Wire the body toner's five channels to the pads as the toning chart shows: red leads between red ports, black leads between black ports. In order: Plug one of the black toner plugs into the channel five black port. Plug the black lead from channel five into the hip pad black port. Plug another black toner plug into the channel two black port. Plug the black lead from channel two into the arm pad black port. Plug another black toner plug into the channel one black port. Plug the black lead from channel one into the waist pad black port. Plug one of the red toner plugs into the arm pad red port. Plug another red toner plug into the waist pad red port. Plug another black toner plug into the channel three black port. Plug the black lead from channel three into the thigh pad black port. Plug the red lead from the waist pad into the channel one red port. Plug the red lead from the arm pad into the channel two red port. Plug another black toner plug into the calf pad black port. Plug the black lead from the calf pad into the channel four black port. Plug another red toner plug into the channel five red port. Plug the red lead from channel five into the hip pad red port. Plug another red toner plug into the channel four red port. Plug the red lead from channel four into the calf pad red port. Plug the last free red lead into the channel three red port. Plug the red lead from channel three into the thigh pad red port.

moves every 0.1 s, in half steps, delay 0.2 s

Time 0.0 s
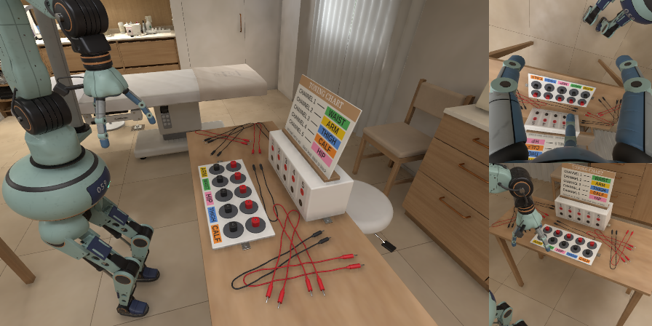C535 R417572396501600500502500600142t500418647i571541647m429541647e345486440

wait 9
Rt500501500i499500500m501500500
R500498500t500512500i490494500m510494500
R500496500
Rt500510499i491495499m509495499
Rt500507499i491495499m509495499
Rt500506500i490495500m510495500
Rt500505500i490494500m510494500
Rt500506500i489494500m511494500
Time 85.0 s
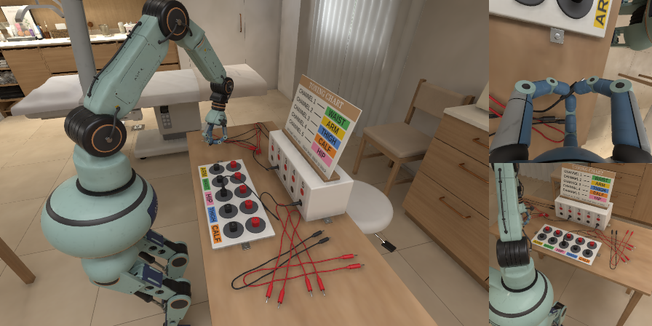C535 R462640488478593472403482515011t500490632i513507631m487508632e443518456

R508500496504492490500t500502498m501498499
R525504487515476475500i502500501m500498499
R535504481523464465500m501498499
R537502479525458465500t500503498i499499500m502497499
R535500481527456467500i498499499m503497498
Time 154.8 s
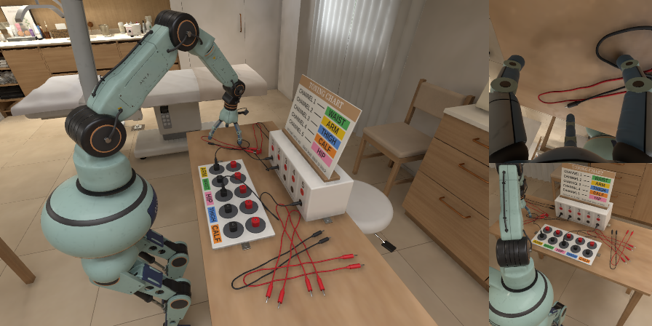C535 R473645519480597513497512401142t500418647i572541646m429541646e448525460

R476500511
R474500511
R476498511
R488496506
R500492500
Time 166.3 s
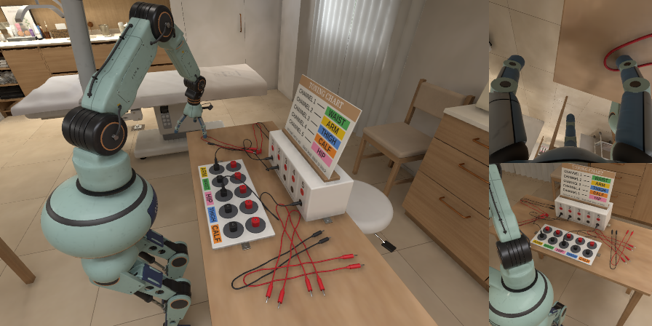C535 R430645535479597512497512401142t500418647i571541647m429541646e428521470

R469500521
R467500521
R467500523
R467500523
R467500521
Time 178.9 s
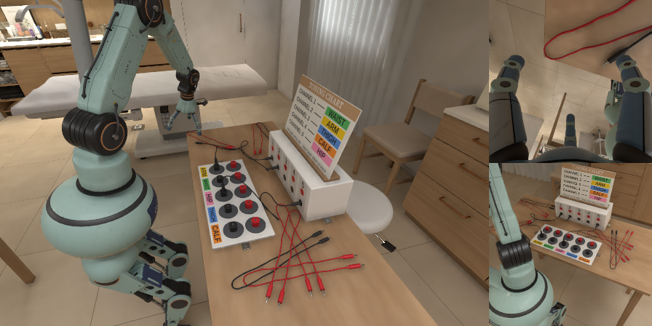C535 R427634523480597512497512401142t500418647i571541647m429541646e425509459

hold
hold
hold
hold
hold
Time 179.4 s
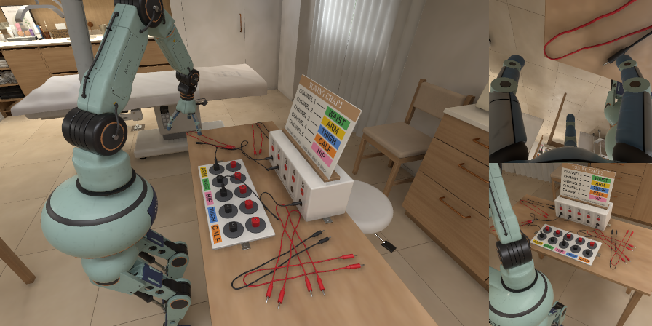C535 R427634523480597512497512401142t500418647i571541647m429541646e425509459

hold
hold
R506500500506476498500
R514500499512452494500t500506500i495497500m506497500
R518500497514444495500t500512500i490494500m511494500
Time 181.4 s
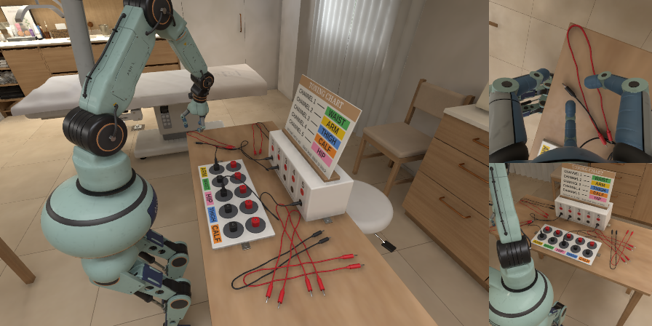C535 R441634519473595516594522524045t500463640i523514633m477513633e433511456

R514502495516444493500t500509495i495497500m505497500
R514502493516444495500t500507499i496497500m504498500
R516502493516444495500t500505500
R516502493516444495500t500505500
R514504493516446495500t500504500i499500500
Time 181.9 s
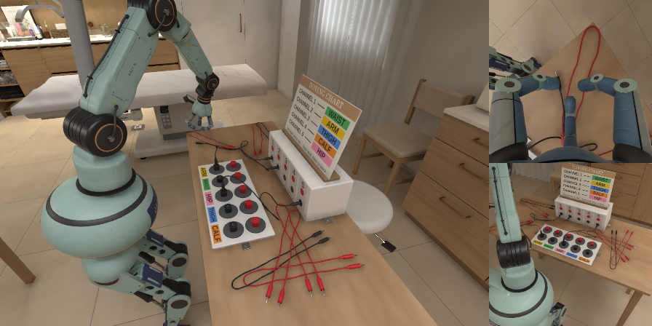C535 R444635517471594516573511568027t500475633i517509633m484510633e436512455

R514504495516444495500t500505498i495498497m505497497
R514506495516444495500t500504500i499500500m500500499
R514508493518446495500t500503498i495497497m504497497
R512512490518446495500t500501501i502501501m498501501
R512516490516446495500
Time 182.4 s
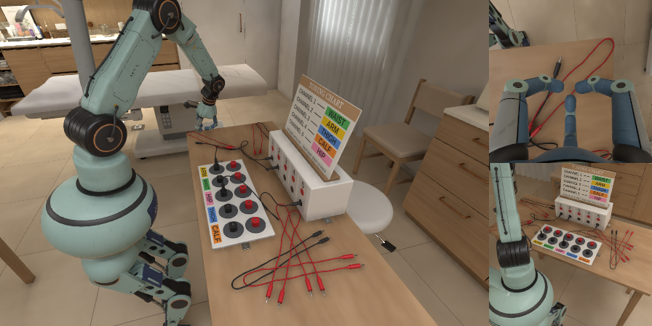C535 R448636516468594515529494596018t500481632i514508632m486508631e439514455

R512518492514452497500
R508516494510462496500
R504510496506476498500
R502506498504488500500
hold
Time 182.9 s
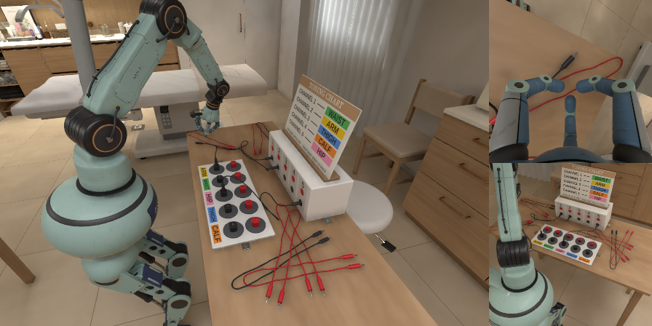C535 R451640513466593513489483598020t500482633i516509632m485509632e442517456

hold
hold
R482514493500502498500
R464528487500504498500
R464532489500504500500
R472532491500504500500
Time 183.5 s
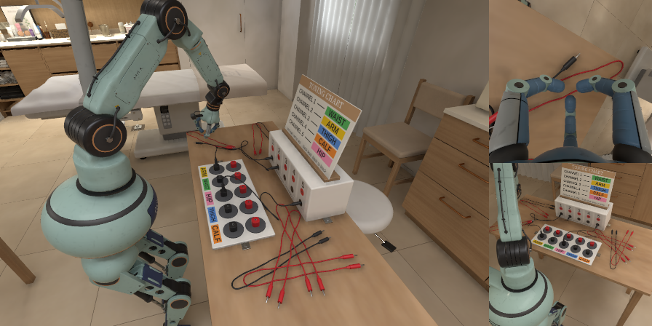C535 R448643512467593513489482598020t500482633i516509632m485509632e441517457

R482532493500504500500
R488528496
R494522498
R498516498
R500510500
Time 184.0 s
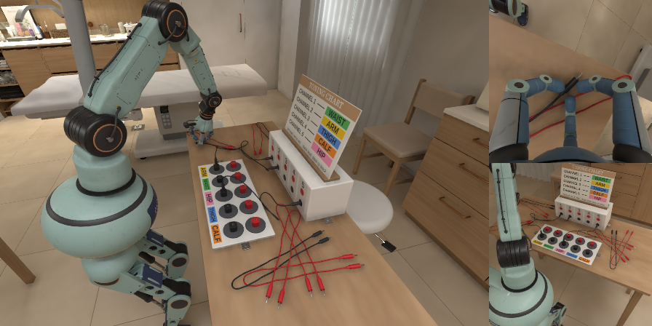C535 R443651511467593514491482598020t500482633i516509632m485509632e442520460

hold
hold
Rt500505500i497498501m504498501
hold
Rt500505500m504498500
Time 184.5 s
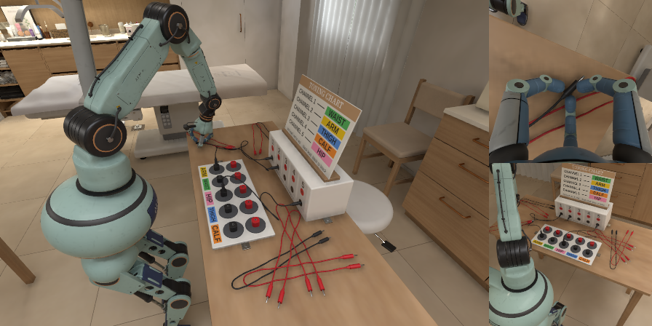C535 R443652511467593515491482598020t500483633i516509632m485509632e442520460

Rt500504500i496498501m499500500
R498506498t500504500
Rt500500499i500500501m501499500
Rt500502498i497498499m505497498
Rt500504497i494497497m508495496
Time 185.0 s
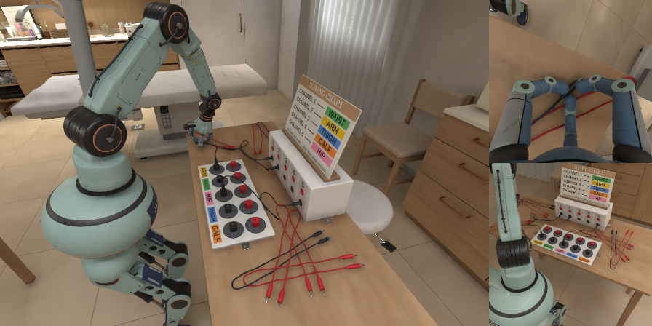C535 R442652511467593515491481598014t500489633i515509632m486508633e442520460

R502500498i493496497m508495495
R508488498
R514474499i498499499m506495496
R518460497t500503498i500500501m504496497
R520454495
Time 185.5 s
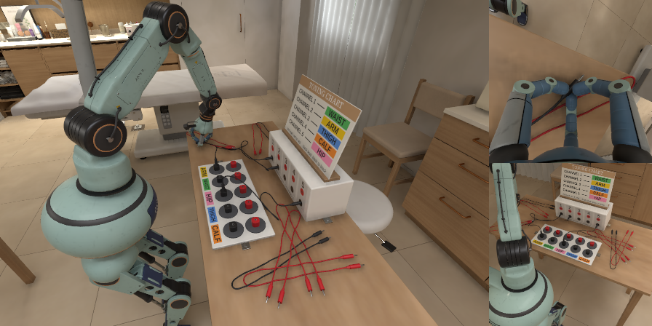C535 R444650510467593515491482598008t500488633i510506629m490508632e442519459

R522450495
R518460497
hold
hold
R500500500
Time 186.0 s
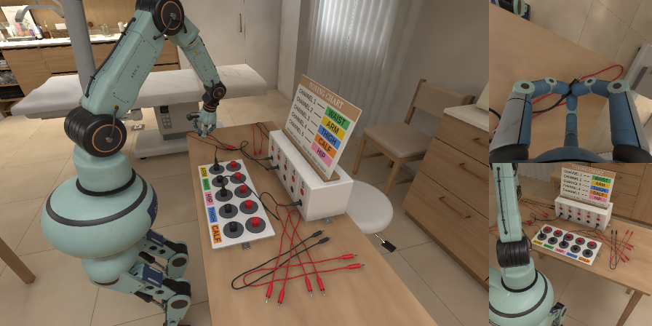C535 R448639509467593515491482598008t500488633i510506629m490508633e440513453

hold
R502494498502490492500
R504486496505472476500
R504478494507458464500
R502476492509452462500
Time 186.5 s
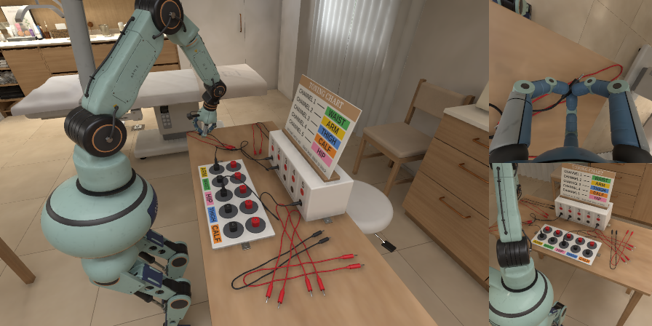C535 R449638509473595513480481596008t500488633i510506630m490508633e438511452

R504476492509450464500t500504497i499500499m505495496
R508474490509450464500t500503498i501500500m504496497
R508474490511450464500i501500500
R506476488511450466500
R509476486511450468500
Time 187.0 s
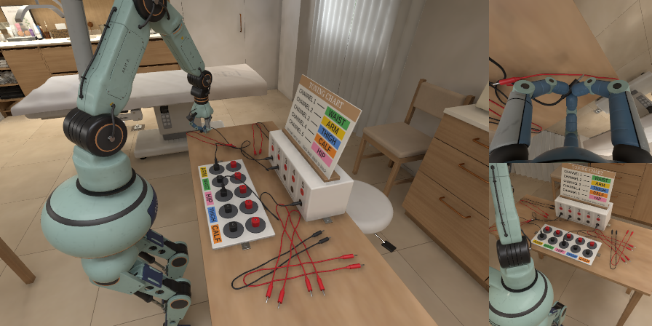C535 R452632507499599516438487577008t500489633i510506629m490508633e429502445

R511474486513450468500i500500501
R513474484513448470500
R515476481513448472500
R517478479513450474500t500504497i499500499m505495496
R517482479511458476500i498499499
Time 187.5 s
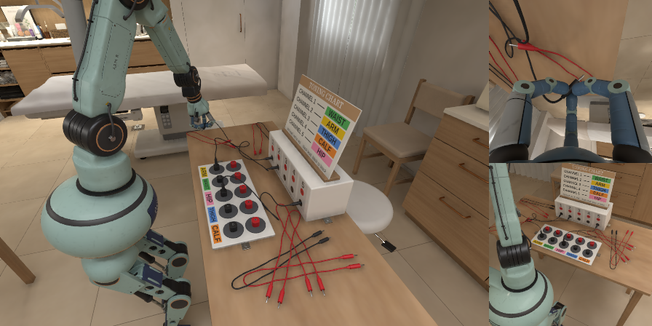C535 R455625503517594531407504537008t500488633i510506629m490508633e424495435

R519482479511460480500m506495496
R521482477513456480500i500500501m505495496
R525480473513448480500t500503498i501501501m504496497
R527480465513444480500m504495496
R527482461513444482500t500504497m505495496
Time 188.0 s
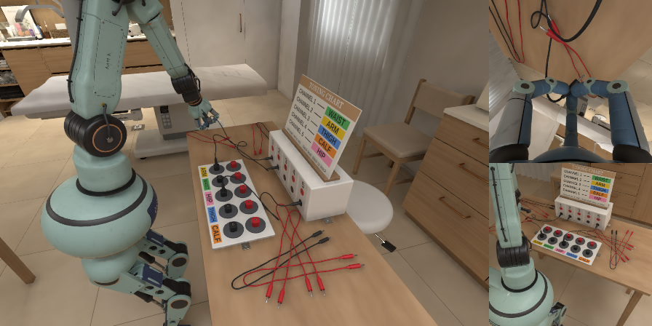C535 R460619497518585550403523496007t500489633i509505629m490508633e424493426

R530480455511442482500i499500500
R534480447509442482500
R537478425505446484500
R540476403501448486500m506494495
R532482391494456492500
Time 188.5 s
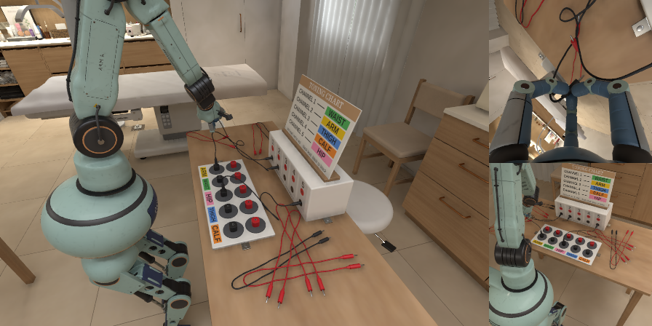C535 R468613484501578563424542450007t500489633i509505629m490508633e427492417

R522492385492464496500
R510508382490472504500
R500526388488478512500
R494552404487480522500
R491576420489482530500
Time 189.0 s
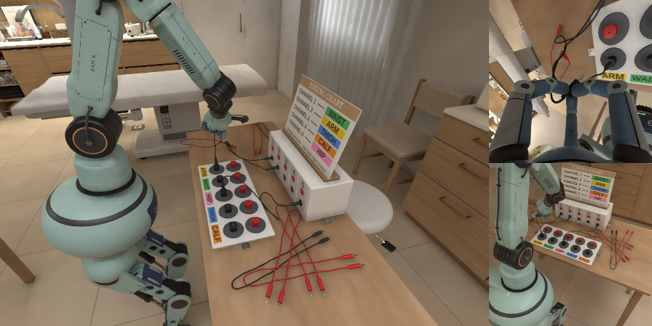C535 R473613450480581555448539424007t500489633i509505629m490508633e432493410

R496584448493486528500
R501580474495488524500
R502556492497492514500
R500532498498496506500i501500501m505495496
R500512500498500502500t500503498i502500501m504495496
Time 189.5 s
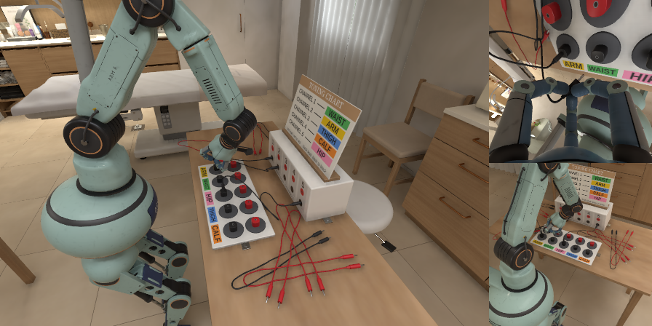C535 R471631437457577547451524416007t500489633i509505629m490508633e456508408

hold
hold
R514510497i501501501
R522518493
R510518496
